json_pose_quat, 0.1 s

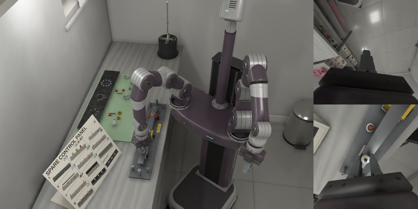R 342 -235 889, 0 0 -100, -94 33 0, 25. L 288 330 1143, 22 0 -98, 0 100 0, 0. Base. Camera 1127 557 2309, -55 -47 -69, -63 78 -3
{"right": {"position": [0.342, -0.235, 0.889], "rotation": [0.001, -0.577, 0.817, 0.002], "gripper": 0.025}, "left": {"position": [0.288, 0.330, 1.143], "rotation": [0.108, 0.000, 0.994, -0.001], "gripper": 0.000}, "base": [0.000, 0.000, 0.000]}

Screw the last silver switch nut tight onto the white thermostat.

{"right": {"position": [0.344, -0.235, 0.889], "rotation": [-0.003, -0.354, 0.935, 0.003], "gripper": 0.019}, "left": {"position": [0.289, 0.331, 1.143]}}
